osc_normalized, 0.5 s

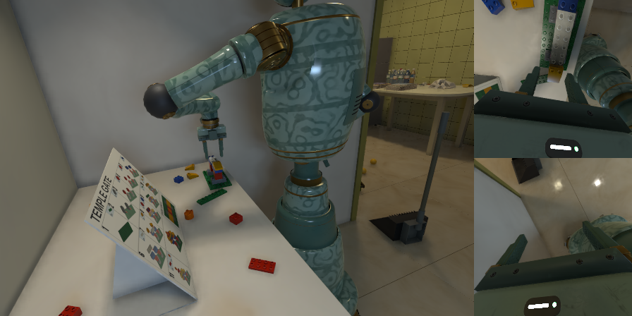R 26 -335 732, -34 -30 -89, -62 78 -3, 110. L 331 175 898, 1 0 -100, -68 -74 -1, 50. Base. Camera -290 874 1240, 55 -75 -37, -83 -56 -8

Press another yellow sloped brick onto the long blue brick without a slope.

[0.000, 0.000, 0.000, 0.000, 0.000, 0.000, -1.00, 0.350, -0.013, 0.070, 0.007, 0.003, -0.550, 0.08, 0.000, 0.000, 0.000]
